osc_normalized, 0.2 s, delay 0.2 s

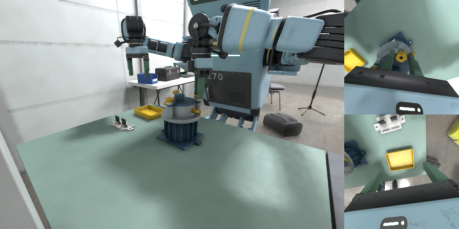R 429 -296 222, 0 0 -100, 0 -100 0, 110. L 440 51 177, 1 0 -100, 70 71 0, 37. Base. Camera 915 335 311, -71 -61 -36, -65 76 -1

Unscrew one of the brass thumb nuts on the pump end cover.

[0.000, 0.000, 0.000, 0.000, 0.000, 0.000, -1.00, 0.000, 0.000, 0.000, 0.004, -0.001, 0.298, 0.65, 0.000, 0.000, 0.000]
